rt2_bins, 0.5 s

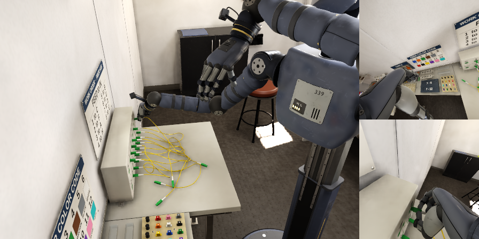R 417 -753 1034, 39 -19 -90, -43 -90 1, 0, tips 17 36 106, 19 56 108, 6 45 63, -11 42 56, -22 42 51. L 431 -85 1472, 0 0 -100, -100 0 0, 96, tips 15 12 123, 21 -106 124, 4 -106 125, -13 -107 122, -28 -104 102. Base. Camera 863 419 1787, -44 -73 -53, -84 54 -5

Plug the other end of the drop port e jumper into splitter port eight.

0 129 128 127 110 136 127 255 128 128 128 128 128 128 128 128 128 128 128 128 128 128 128 128 128 128 128 128 128 0 128 128 128 128 128 128 128 128 128 128 128 128 128 128 128 128 128 128
